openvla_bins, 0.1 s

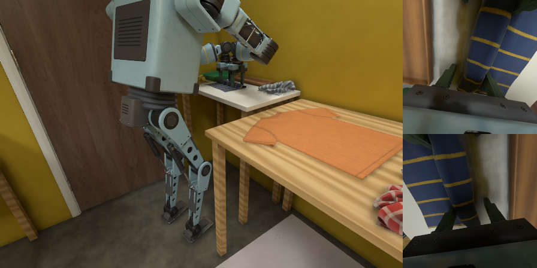R 222 -307 1287, 5 89 45, 85 -28 45, 62. L 160 -350 1385, 6 90 44, -85 28 -44, 62. Base. Camera 1127, -6 -89 -44

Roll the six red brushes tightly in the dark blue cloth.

127 128 127 128 128 128 138 128 128 128 128 128 128 136 128 128 128
